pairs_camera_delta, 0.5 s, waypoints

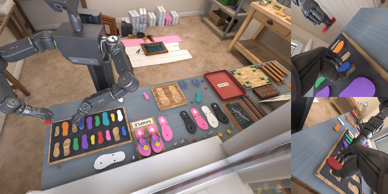R -632 132 896, -2 65 76, 96 -20 20, 22, tips 13 22 105, 20 57 105, 5 57 105, -9 35 51, -18 34 47. L -447 174 949, -2 67 74, 94 -24 23, 17, tips 13 -24 105, 20 -53 106, 6 -53 105, -8 -34 52, -18 -34 47. Base. Camera 1678, 5 -58 -81

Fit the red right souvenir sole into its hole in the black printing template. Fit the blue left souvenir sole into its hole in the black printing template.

R: position x=+0 y=+0 z=+0 rotation rx=+0.0 ry=+0.0 rz=+0.0 grip=-15 thumb thumb_x=+0 thumb_y=+4 thumb_z=-1 index index_x=+0 index_y=-2 index_z=+0 middle middle_x=+0 middle_y=-1 middle_z=+0 ring ring_x=+0 ring_y=+0 ring_z=+0 little little_x=+0 little_y=-1 little_z=+0 | L: position x=-2 y=+4 z=+16 rotation rx=+2.1 ry=-0.5 rz=+0.4 grip=-15 thumb thumb_x=+1 thumb_y=-5 thumb_z=-1 index index_x=+0 index_y=+3 index_z=-1 middle middle_x=+0 middle_y=+2 middle_z=-1 ring ring_x=+0 ring_y=+0 ring_z=+0 little little_x=+0 little_y=+0 little_z=+0 | base forward=+0 left=+0 turn_left=+0.0
